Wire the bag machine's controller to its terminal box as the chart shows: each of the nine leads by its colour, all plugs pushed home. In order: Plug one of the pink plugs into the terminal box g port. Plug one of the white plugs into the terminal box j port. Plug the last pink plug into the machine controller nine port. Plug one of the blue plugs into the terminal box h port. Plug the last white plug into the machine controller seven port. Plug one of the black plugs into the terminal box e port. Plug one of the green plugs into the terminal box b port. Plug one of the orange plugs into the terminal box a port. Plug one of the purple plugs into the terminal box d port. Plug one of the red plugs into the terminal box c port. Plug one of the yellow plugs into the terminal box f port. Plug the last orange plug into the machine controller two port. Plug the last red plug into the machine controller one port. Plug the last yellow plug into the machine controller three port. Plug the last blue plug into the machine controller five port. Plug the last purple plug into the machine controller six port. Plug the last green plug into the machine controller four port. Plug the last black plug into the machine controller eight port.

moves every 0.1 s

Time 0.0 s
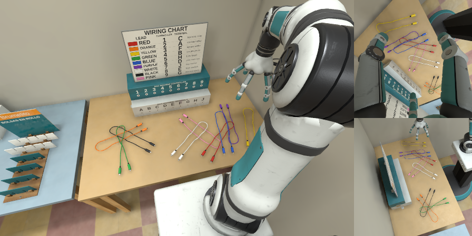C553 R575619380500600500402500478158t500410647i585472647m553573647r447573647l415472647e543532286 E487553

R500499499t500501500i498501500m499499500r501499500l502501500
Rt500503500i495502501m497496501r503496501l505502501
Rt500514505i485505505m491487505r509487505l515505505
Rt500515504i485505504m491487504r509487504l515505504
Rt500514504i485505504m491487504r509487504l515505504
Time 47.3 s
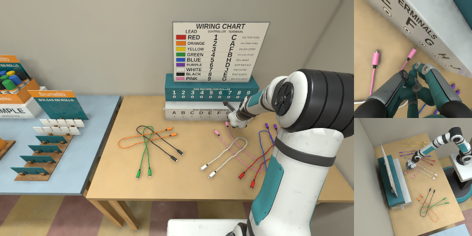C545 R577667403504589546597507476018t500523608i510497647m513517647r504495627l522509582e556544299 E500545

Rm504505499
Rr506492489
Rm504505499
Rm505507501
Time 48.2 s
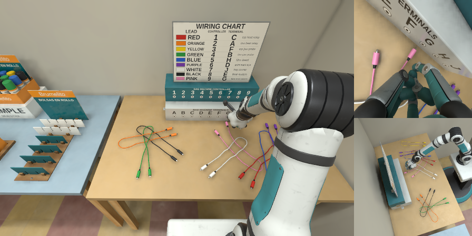C545 R577667403504589546597507476029t500523609i510497647m522530647r504494627l522509582e556544299 E500545

Rr506493489
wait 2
R493505505
R485512511500501500500
R484518513
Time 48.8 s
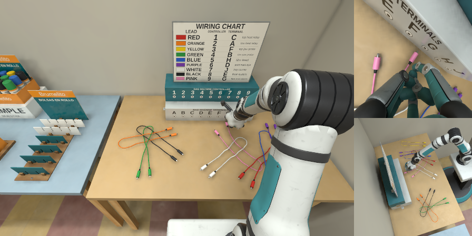C545 R574670405505589545597507476029t500523609i510497647m522530647r504494627l522509582e555546303 E500545

R487520511
R492518505
R498513501
R501507499
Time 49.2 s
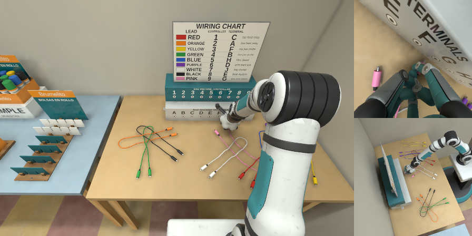C545 R570678408505589545597507475029t500523610i510497647m522530647r504494627l522509582e555550309 E500545

hold
hold
R500499499i499501500
Rm496495501
hold
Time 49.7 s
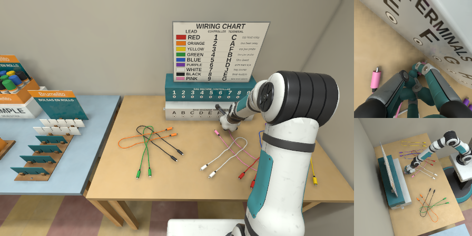C545 R570678408505589546597507475028t500523609i509497648m521529647r504494627l522509582e555550309 E500545

Ri498501500m496494501
Ri497502499m495493499
Ri496502499
Rm496494499
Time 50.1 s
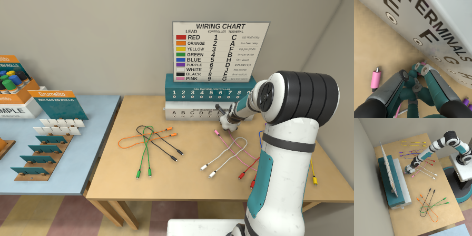C545 R570678408505589546597507475023t500523610i508498648m517523647r504494627l522509582e555550309 E500545

Ri496503499m494492498
Rm493491497
Ri496503498m493490495
Ri496503498m493489494
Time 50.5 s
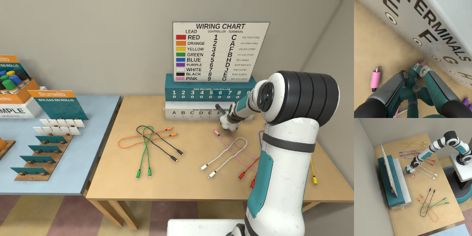C545 R570678409505589546597507475021t500523608i507497648m515521648r504494627l522509582e555550309 E500545

hold
hold
R500493498m495490495
R501485497500501500500m496491495
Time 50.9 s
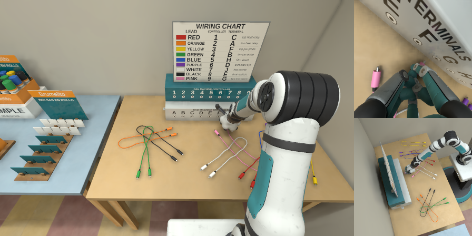C545 R570677408505589545597507475020t500523610i506496648m513519646r503493627l522509582e555549308 E500545

R502482495500502500500
R503484493500502500500
R503490495
hold
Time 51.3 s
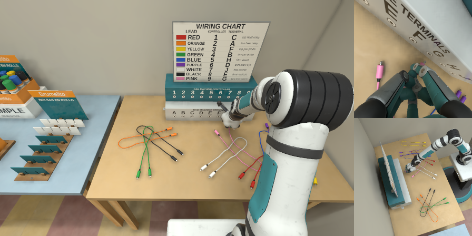C545 R571671406506589546596507473020t500524608i506495648m513519646r503494627l522509582e554546304 E500545

hold
hold
hold
R501498503499496501500
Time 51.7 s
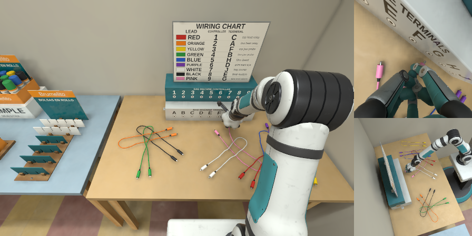C545 R571671407505589545596507474020t500523609i506495648m513519646r503493627l522509582e554546304 E500545

R502498507497492500500
R504499508497491500500
R503499507497492500500
R502498504498495500500
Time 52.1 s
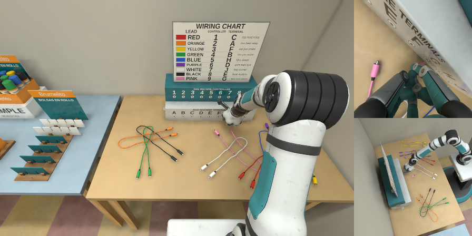C545 R572671410500591541599506485020t500524607i506495648m513519646r503494627l522509582e556548307 E500545

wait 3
R500499499
hold
hold
R501499500
R501499501
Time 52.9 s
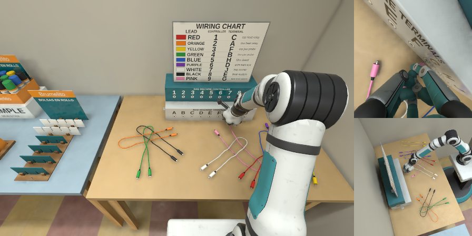C545 R572671410500591541599506486020t500523609i506495648m513519646r503493627l522509582e556549307 E500545

R501500502
R500499502
R500499503
hold
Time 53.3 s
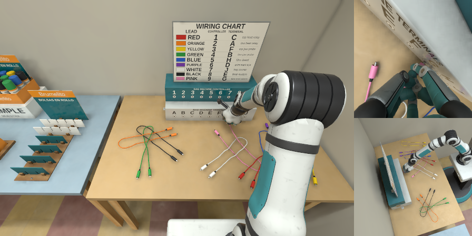C545 R572671411500591541599506486020t500524608i506495648m512519646r503493627l522509582e556549308 E500545

R500499502
hold
hold
hold
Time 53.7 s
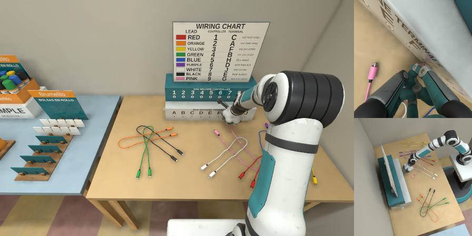C545 R572671412500591541599506486020t500523609i505495648m512519645r503493627l522509582e556550308 E500545

hold
R501498501
R501498502
R500498503
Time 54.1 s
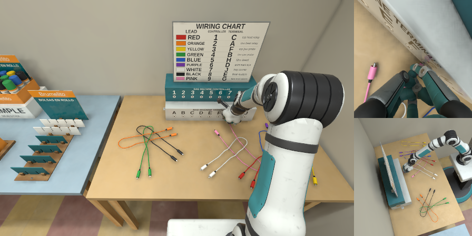C545 R572671412500591541599506486020t500524608i505495648m511519645r503493627l522510582e556550309 E500545

R500498504
hold
R500499502
R500499501m504506503
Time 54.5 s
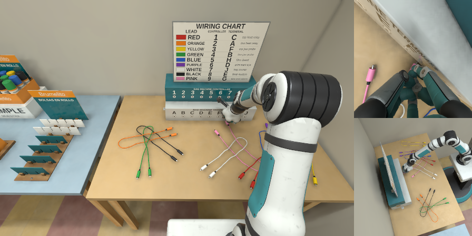C545 R572670414500591541599506486015t500524609i506499648m510512643r503493627l522509582e556550309 E500545

Rm504507504
hold
Rt500504491
hold
hold
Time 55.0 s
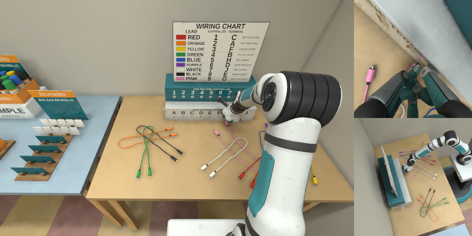C545 R572670414500591541599506486020t500523607i506500648m514519646r503494627l522509582e556550309 E500545

R504498498501491500500t500504492
R507497497501481500500
R509497497501476500500t500505492
R509497498501473501500t500505492
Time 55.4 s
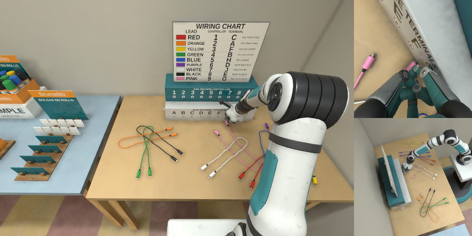C545 R574669413488591540599506514021t500523609i506500647m514519646r503493627l522509582e559551309 E500545

R510496499501471501500
R512495500502469501500
R512495502502467501500m506502502
R512494505501465501500t500504491m513504503
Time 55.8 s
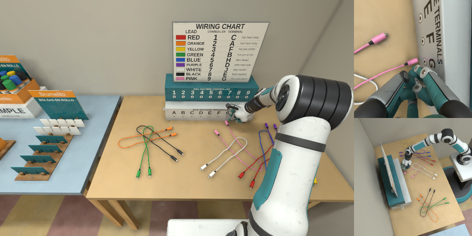C545 R578668412469589533582507557015t500524607i506500647m504515644r503494627l522510582e566555313 E500545

R511494507500467501500m515503503
R509494509500472500500m514502503
R506494511499479499500t500504492m514501502
R502494512499488499500m513501502
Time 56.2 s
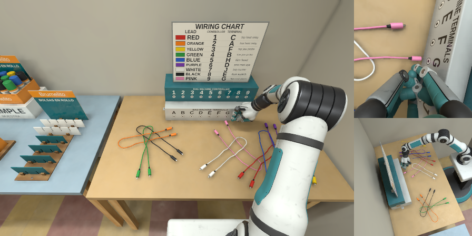C545 R582668411458588522558507581008t500523608i507498648m499506640r503493627l522509582e571561318 E500545

Rt500505492m512500501
Rm512500501r507493489
Rt500504492m512500501
R497495507497499498500m512500501
R496495499497504498500m512500501
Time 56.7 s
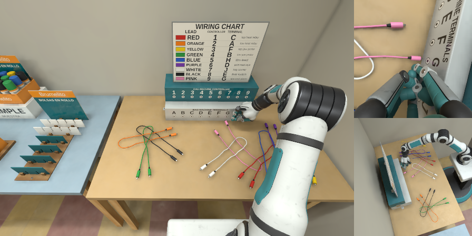C545 R582668411458588523558507581007t500523607i507498649m498503638r503493626l522509582e572561318 E500545

R495495491497510498500m512500501
R495496485497516499500t500505493m513501502
R496498483498521499500m511506505
R496498489499525498500m508510506
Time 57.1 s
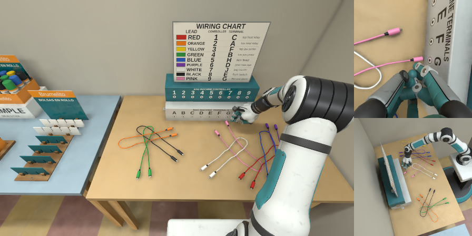C545 R581667406465589530576508565010t500524607i512498650m506505639r503493627l522509582e568554310 E500545

R495498496499527498500t500504491m507511507r507493489
R495498500499528499500m508511506
R495498502500528499500m504507503
R495498504500528499500t500504492
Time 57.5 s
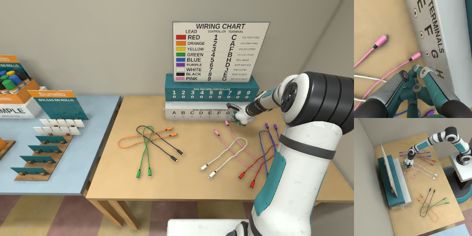C545 R579666406482590540596507528020t500523608i506500648m514518646r504493627l522509582e563548305 E500545

R496497504500526499500t500505492
R497497503500521499500t500505492r507493489
R498498502500515499500
R499499501500508500500t500504491
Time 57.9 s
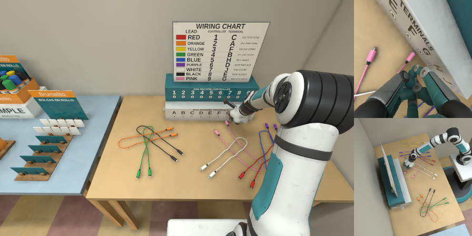C545 R578666408497590544600506496021t500524607i506500648m514519646r503493628l522509582e558547303 E500545

hold
R500499499
hold
hold
Rt500505492i502498500m503504500
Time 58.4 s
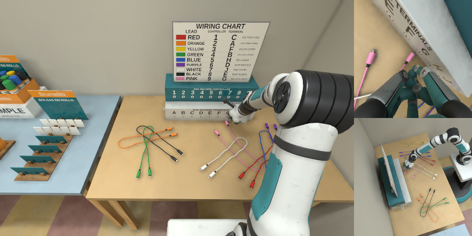C545 R578666408497590544600506494021t500523608i506500648m514519646r504493627l522509582e558547303 E500545

Rt500505492i504497501m504506500
Rt500505492i503497500m504506500
Ri501498499m505507500
Rm504506501
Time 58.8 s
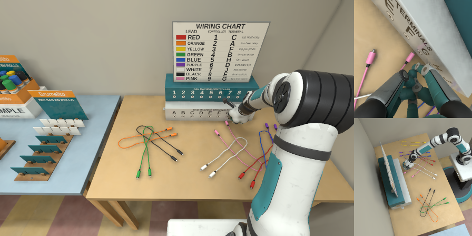C545 R578666408497590544600506494027t500523610i508497647m519526646r504493627l522509582e558547303 E500545

Rm503504500
hold
hold
hold
R493507500501502500500
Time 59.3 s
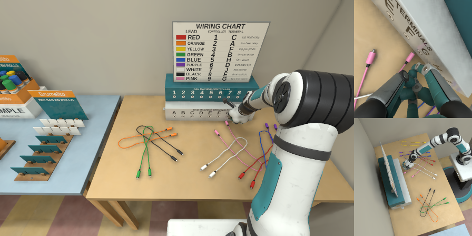C545 R577666409498590544600506493029t500523609i508497647m521529646r504493627l522509582e558547303 E500545

R486515501501503501500
R485521502501503501500
R489523501502503501500
R494520500
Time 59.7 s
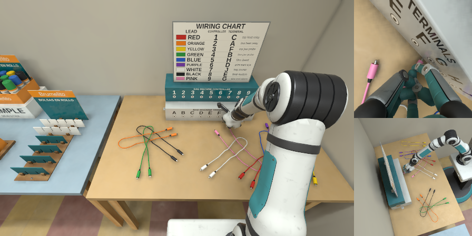C545 R572676409498589545599507489029t500523610i508497647m521529646r504493627l522509582e557549308 E500545

R498514499
R500507499500500500500
hold
Ri499501500
hold
Rm496495501
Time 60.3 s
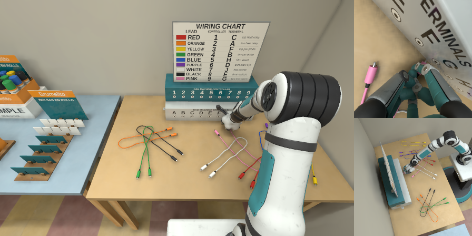C545 R571678410498589546599507489029t500523609i508497647m521529646r504493627l522509582e557551310 E500545

Ri499501500
Rm496495501
Rm496495501
Rm496495501
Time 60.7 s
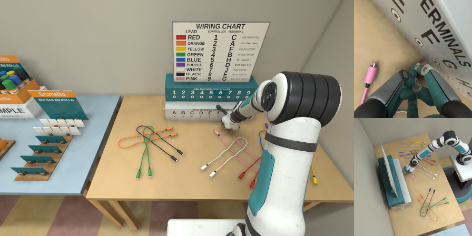C545 R571678410498589546599507489025t500523610i507497647m518524648r504492627l522509582e557551310 E500545

R501500499m496494500r507493489
Rm496494501
Rm496494500
Ri500502499m495493499
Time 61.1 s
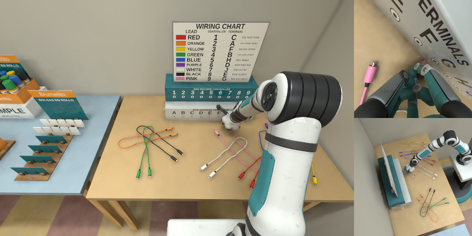C545 R572678410499589546599507489023t500524608i507497647m516522650r504493627l522509582e557551310 E500545

Rm494493498
Ri502503499
Ri502503499
Ri503504500
